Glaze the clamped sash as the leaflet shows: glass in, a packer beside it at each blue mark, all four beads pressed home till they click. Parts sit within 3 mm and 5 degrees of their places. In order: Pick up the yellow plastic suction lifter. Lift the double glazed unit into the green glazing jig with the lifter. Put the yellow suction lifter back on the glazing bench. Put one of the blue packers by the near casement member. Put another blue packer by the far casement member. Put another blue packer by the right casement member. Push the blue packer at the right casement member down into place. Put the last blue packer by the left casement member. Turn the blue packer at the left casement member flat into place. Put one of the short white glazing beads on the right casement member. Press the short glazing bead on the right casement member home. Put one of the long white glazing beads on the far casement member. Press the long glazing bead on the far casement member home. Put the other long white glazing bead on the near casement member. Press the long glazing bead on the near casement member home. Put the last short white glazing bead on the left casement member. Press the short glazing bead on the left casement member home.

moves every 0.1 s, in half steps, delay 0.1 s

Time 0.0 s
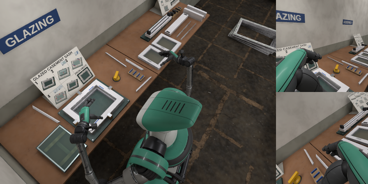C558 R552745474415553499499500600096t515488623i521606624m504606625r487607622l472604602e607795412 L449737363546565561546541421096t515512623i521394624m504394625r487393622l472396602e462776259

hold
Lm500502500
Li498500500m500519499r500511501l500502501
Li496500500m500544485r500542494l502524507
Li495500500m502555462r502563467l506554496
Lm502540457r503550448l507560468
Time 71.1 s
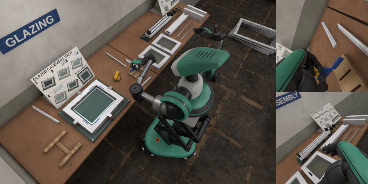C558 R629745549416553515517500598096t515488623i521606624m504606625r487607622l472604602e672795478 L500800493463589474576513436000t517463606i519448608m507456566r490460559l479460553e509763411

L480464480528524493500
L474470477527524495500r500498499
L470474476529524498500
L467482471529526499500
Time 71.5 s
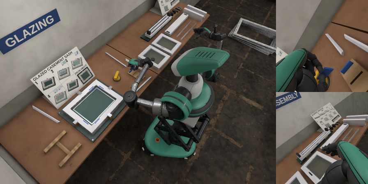C558 R629745549416553515517500598096t515488623i521606624m504606625r487607622l472604602e672795478 L496793490464593499564524427000t517463606i519448608m506456565r490458557l478459553e499763396

L463486468526526503500
L461490468526528505500e485498397
L457490467525528507500
L454490463520530510500
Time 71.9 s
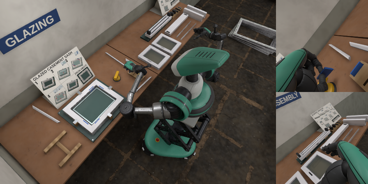C558 R629745549416553515517500598096t515488623i521606624m504606625r487607622l472604602e672795478 L488790485465591524549539422000t517463606i519448608m506456565r490457557l478459553e494764375

L451490460516530513500
L447488457511530518500
L445492457504532521500
L443496458494530521500
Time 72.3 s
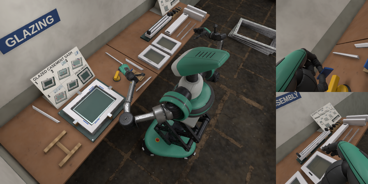C558 R629745549416553515517500598096t515488623i521606624m504606625r487607622l472604602e672795478 L478788477462584540526551418000t517463606i519448608m506456565r490457557l478459553e494762355

L443498458488528520500
L445498461482528519500e498436469
L446500461479526516500e496428481
L448502463477524516500e495426493
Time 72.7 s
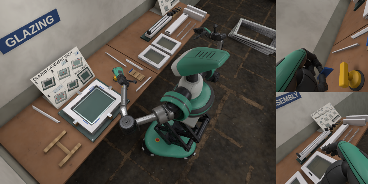C558 R629745549416553515517500598096t515488623i521606624m504606625r487607622l472604602e672795478 L466787468459582540501545411000t517463606i519448608m506456565r490457557l478459553e495752344

L450504464475524513500e498432500
L450504464476524510500e499456504
L454506466476524508500e499488504
L454512465478526506500
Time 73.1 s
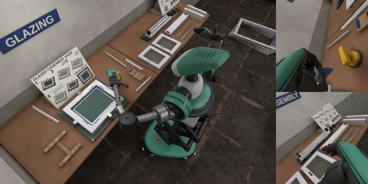C558 R629745549416553515517500598096t515488623i521606624m504606625r487607622l472604602e672795478 L454788460457584533483529406000t517463606i519448608m506456565r490457557l478459553e495739343

L448512463481530504500
L441514458483534503500
L439516456489538502500
L443518458496536501500
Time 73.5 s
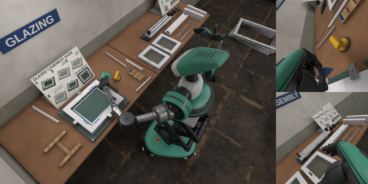C558 R629745549416553515517500598096t515488623i521606624m504606625r487607622l472604602e672795478 L442791452460587531462515409000t517463606i519448608m506456565r490457557l478459553e494743345

L452522466502532502500
L466526475504524503500
L481530484502514502500
L491522492500506502500
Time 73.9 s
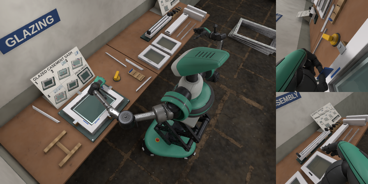C558 R629745549416553515517500598096t515488623i521606624m504606625r487607622l472604602e672795478 L434796445467586539444515419000t517463606i519448608m506456565r490457557l478459553e493749351

L496510497
hold
hold
hold
L498510500507494497500
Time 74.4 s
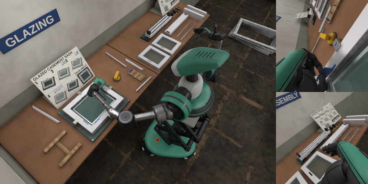C558 R629745549416553515517500598096t515488623i521606624m504606625r487607622l472604602e672795478 L433798445466586539443514419000t517463606i519448608m506456565r490457557l478459553e493751352

L498520498511490494500
L500522500507492493500e503508493
L502516502
L503512505
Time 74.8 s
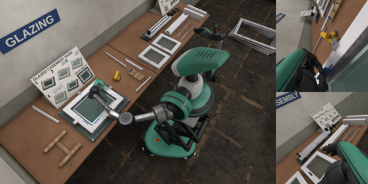C558 R629745549416553515517500598096t515488623i521606624m504606625r487607622l472604602e672795478 L433802445467585541447520418000t517463606i519448608m506456565r490457557l478459553e493752351

L505510505
hold
L502498502502500500500
hold
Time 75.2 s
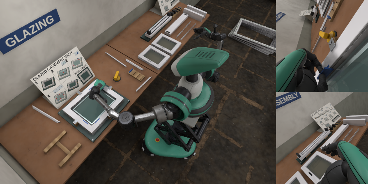C558 R629745549416553515517500598096t515488623i521606624m504606625r487607622l472604602e672795478 L433804446468585541447520417000t517463606i519448608m506456565r490457557l478459553e493753352

hold
hold
Lt501498499i500502499
Lt500499500i500500501
Lt500501500i500499500
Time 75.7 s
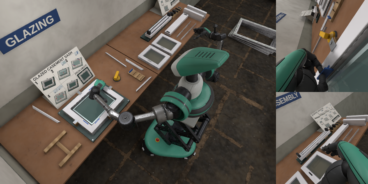C558 R629745549416553515517500598096t515488623i521606624m504606625r487607622l472604602e672795478 L433804446468585542447521418000t518464606i519448608m506456565r490457557l478459553e493753351

Lt500502500i500498500
L500500500t500503499i500497499
Lt500503500
Lt500504500i499493500m500501504r500501502l500500502
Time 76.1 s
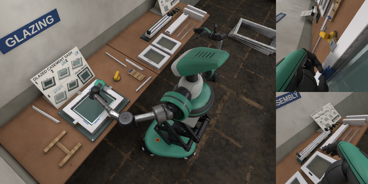C558 R629745549416553515517500598096t515488623i521606624m504606625r487607622l472604602e672795478 L433804446468585542447521418002t517467606i519445608m506456565r490457557l478459553e493753351

Lt500501500m500500506
Lm500500506r500503504l501503503
Lt500499500m500500505r500503504l501502503
Ll501501503
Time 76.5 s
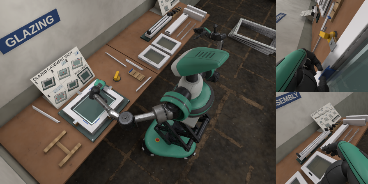C558 R629745549416553515517500598096t515488623i521606624m504606625r487607622l472604602e672795478 L433804446468585542447521418006t517468606i518439608m507456571r490460561l479461555e493753351

Lm500500502r500500502l500500502
L500494500r500500502l500500502
L500488500m500500501
L500476500r500500502
L500464498r500499501l500499501
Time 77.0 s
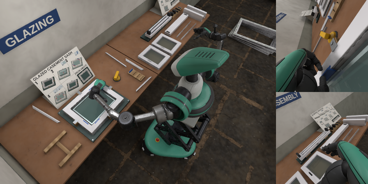C558 R629745549416553515517500598096t515488623i521606624m504606625r487607622l472604602e672795478 L433802446467585542447521418005t517468606i518439608m507456574r490461564l479462559e493752351

L500466498
Lr500499501
L500496500
hold
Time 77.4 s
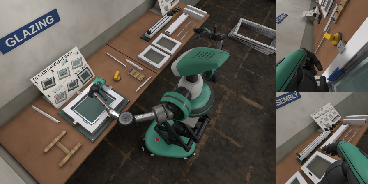C558 R629745549416553515517500598096t515488623i521606624m504606625r487607622l472604602e672795478 L434797446467585542447521418005t517468606i518439608m507456574r490460565l479461559e493751350

hold
Lt504498501i499497501m500500501
Lt524487502i498480509m499498517r499501505l500500501
Lt541470495i498449508m497474544r498491535l499500516
Lt542455482i506432493m496422544r494449553l493479540
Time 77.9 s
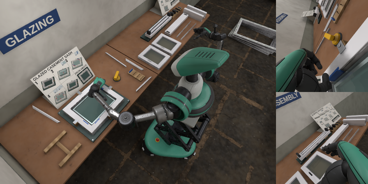C558 R629745549416553515517500598096t515488623i521606624m504606625r487607622l472604602e672795478 L433797446468585542447521418007t542456609i516415618m505453596r490461578l478462564e493751350

Lt522448471i510443481m499395507r493405530l483435536
Lt499456471i509470482r495413499l482421508
Lt486472481i505489489r498451482l487442485
Lt491490493i501500500m501494494r500487491l497477485
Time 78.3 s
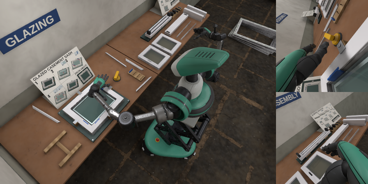C558 R629745549416553515517500598096t515488623i521606624m504606625r487607622l472604602e672795478 L433797446468585542447521418032t565402577i525359600m504351607r483368609l461391597e493751350

Lt496506505i494522518m500517512r500506504l499496496
Lt495522512i491555530m499571519r502546516l502517511
Lt485536512i492581522m501600487r505586495l510560512
Lt473544503i498571507m502580459r507583458l517577483
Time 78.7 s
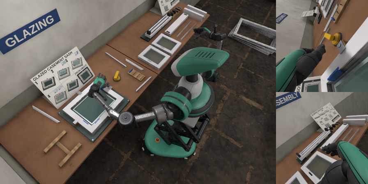C558 R629745549416553515517500598096t515488623i521606624m504606625r487607622l472604602e672795478 L433797446468585542447521418000t553411584i518395624m503398625r484393619l461392596e493751350

Lt473538496i501541497m503535457r506547452l514557463
Lt482523496i501514497m501507480l509519464
Lt490511497i500504499m500502493r500501492l503503485
Lt495502497i500503499m500500495r500500494l501500494
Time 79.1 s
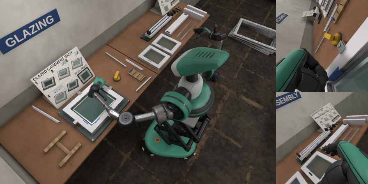C558 R629745549416553515517500598096t515488623i521606624m504606625r487607622l472604602e672795478 L433797446468585542447521418000t525454584i517449625m506456579r490461572l477461564e493751350

L500488500t497501498l501500496
L500470500t499501498r500499497
L500466500t499500499
L502482500
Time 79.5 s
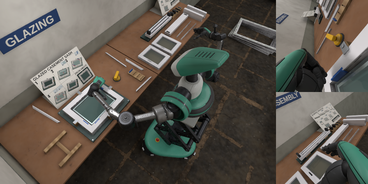C558 R629745549416553515517500598096t515488623i521606624m504606625r487607622l472604602e672795478 L433793446467585542447521418000t522456581i517452625m506456574r490460566l478461560e493750350

hold
hold
hold
B502503500
B508513500
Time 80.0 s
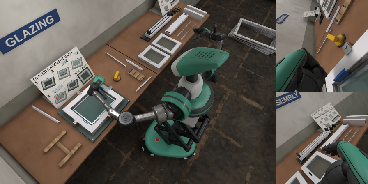C558 R629745549416553515517500598096t515488623i521606624m504606625r487607622l472604602e672795478 L433792446468585542447521418000t521456581i517452624m506456574r490459566l478461560e493749350

B516527500
B522539500
B527546500
B529548500
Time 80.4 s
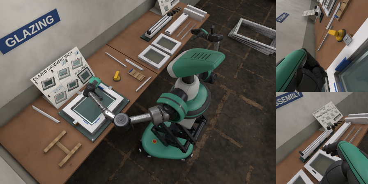C558 R620746545416553515517500599096t515488623i521606624m504606625r487607622l472604602e662795473 L424792441467585542447520418000t521456581i517452624m506456574r490459566l478461560e483749345

B527545500
B521537500
B515526500
hold
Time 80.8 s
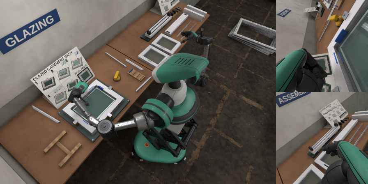C558 R598745535417553515517500598096t515488623i521606624m504606625r487607622l472604602e642795464 L403793432468585542447521418000t521456581i517452624m506456574r490459566l478461560e463749336

hold
L507494505498500502500
hold
hold
